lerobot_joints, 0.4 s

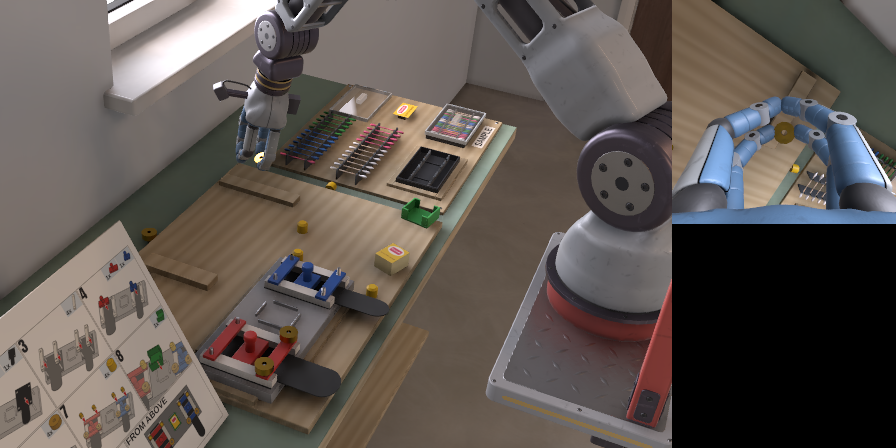R joints 20 50 93 7 22 31, 893 -219 102, 26 -4 -97, 52 -83 18, 0, tips 18 -8 143, 18 4 142, -18 17 146, -18 -17 146. Torso joints 462. Camera 246 1003 899, 30 -77 -56, -91 -40 6
{"j1.pos": 20.0, "j2.pos": 50.3, "j3.pos": 93.0, "j4.pos": 7.0, "j5.pos": 22.1, "j6.pos": 30.7, "grip.pos": 0, "thumb_x.pos": 18.1, "thumb_y.pos": -8.0, "thumb_z.pos": 143.2, "index_x.pos": 18.4, "index_y.pos": 3.9, "index_z.pos": 141.8, "middle_x.pos": -18.4, "middle_y.pos": 17.2, "middle_z.pos": 145.9, "ring_x.pos": -18.4, "ring_y.pos": -17.3, "ring_z.pos": 146.1, "t1.pos": 462.2}

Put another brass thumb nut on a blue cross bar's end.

{"j1.pos": 16.3, "j2.pos": 46.0, "j3.pos": 99.5, "j4.pos": 6.8, "j5.pos": 36.1, "j6.pos": -8.9, "grip.pos": 3, "thumb_x.pos": 18.4, "thumb_y.pos": -9.9, "thumb_z.pos": 143.9, "index_x.pos": 18.4, "index_y.pos": 5.9, "index_z.pos": 142.9, "middle_x.pos": -18.4, "middle_y.pos": 8.7, "middle_z.pos": 142.7, "ring_x.pos": -18.4, "ring_y.pos": -8.3, "ring_z.pos": 142.9, "t1.pos": 462.2}
